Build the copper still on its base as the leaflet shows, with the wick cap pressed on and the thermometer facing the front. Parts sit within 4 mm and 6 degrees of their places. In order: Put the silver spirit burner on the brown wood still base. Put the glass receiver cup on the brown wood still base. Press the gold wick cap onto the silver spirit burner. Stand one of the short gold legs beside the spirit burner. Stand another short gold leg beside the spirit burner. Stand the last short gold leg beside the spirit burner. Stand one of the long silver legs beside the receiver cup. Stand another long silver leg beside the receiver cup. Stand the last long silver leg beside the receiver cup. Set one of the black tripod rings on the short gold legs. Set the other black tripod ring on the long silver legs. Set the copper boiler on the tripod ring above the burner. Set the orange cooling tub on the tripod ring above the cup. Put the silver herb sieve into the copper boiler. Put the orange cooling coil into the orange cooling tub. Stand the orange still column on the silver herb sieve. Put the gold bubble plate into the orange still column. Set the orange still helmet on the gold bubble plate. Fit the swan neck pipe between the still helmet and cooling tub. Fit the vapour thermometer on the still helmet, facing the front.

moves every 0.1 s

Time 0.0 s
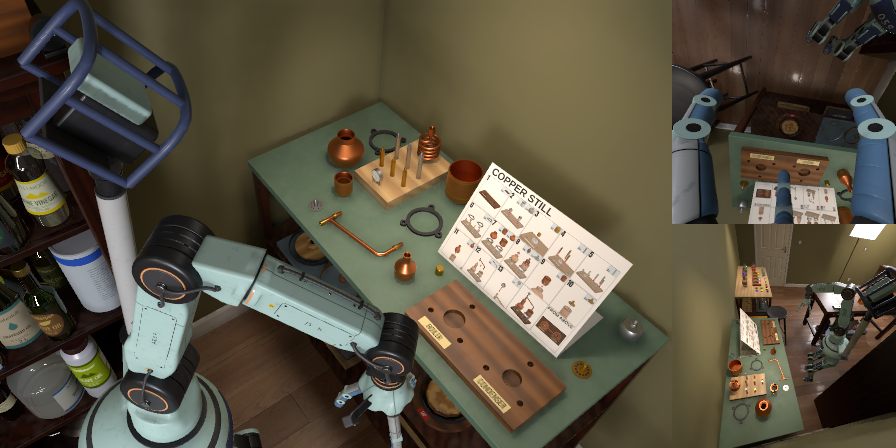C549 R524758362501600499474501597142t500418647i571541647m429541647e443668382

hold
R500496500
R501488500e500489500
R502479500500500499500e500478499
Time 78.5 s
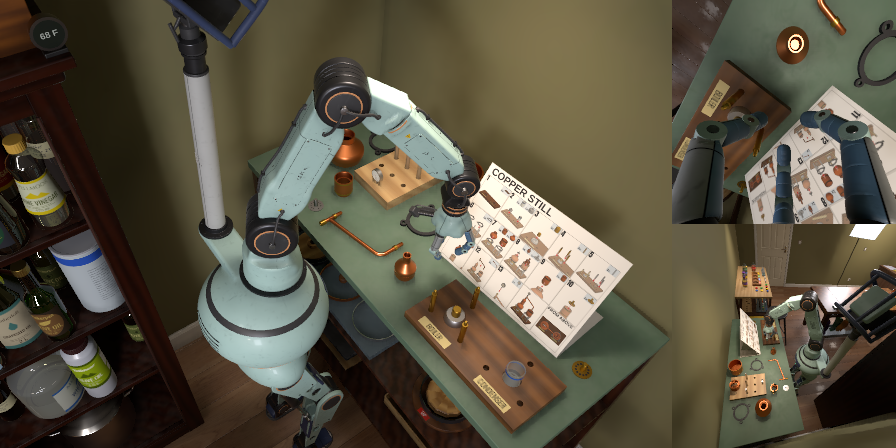C549 R571781481503600501570498572044t500470646i526515646m474515646e504662475

R492497554
R492498554
R492498553501501501500
R492498554
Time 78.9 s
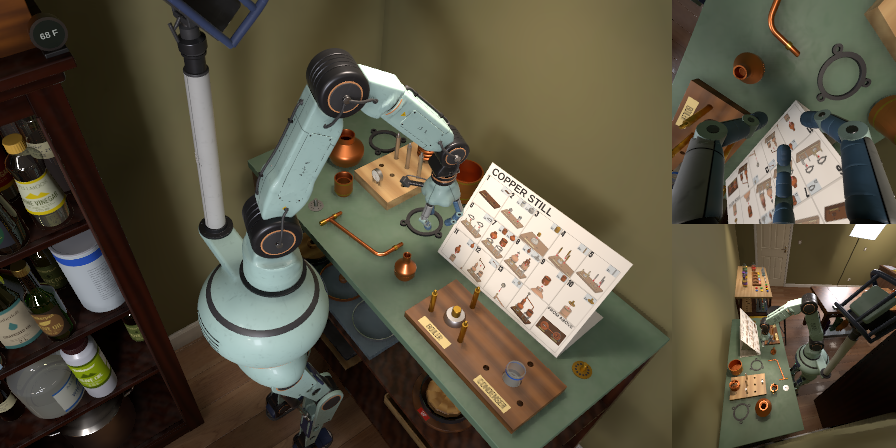C549 R567780505502600500570498571044t500470646i526515646m474515646e502662482

R491498554
R492498554
R492497554
R492497554
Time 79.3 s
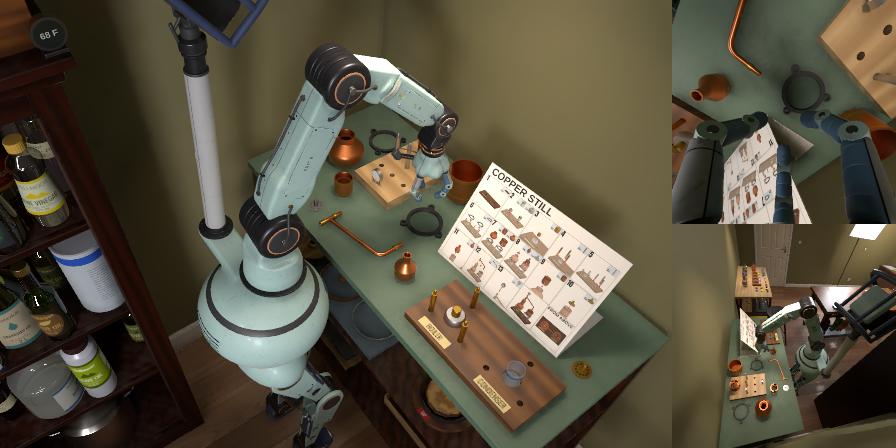C549 R563778529502600501570498571044t500470646i526515646m474515646e502663491

R492498554
R492498554500500501500
R491498554
R491498553
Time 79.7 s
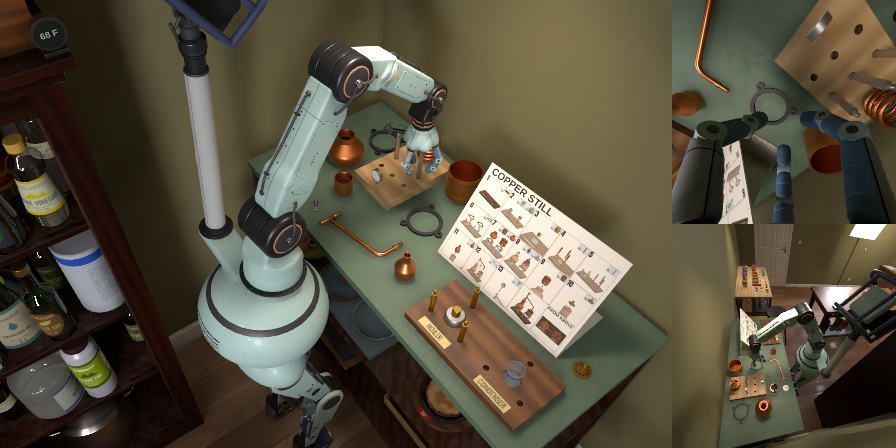C549 R559778550501600500571499571044t500470646i526515646m474515646e504668501

R492498553
R492498553
R492499553
R491500553
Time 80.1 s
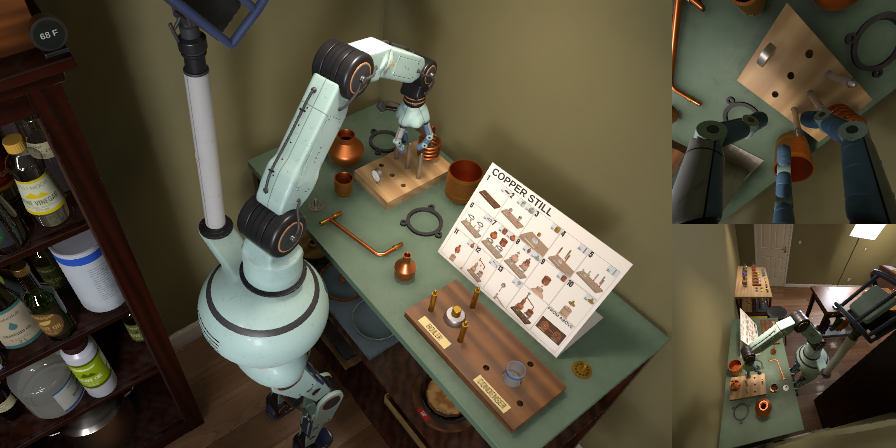C549 R555777573501600500571499571044t500470646i526515646m474515646e505674513

R491501553
R492504548
R494507541500500500500
R496510530
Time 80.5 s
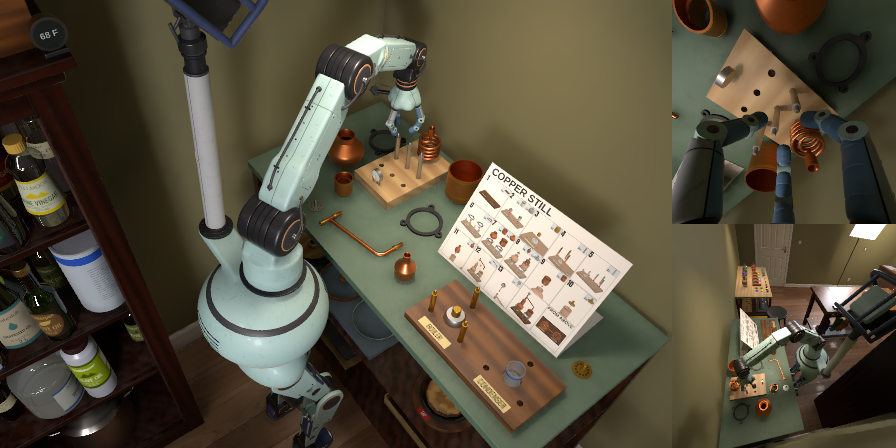C549 R551779595501600499571500571044t500470646i526515646m474515646e506685526

R497511519
R498507510
hold
R500501500
hold
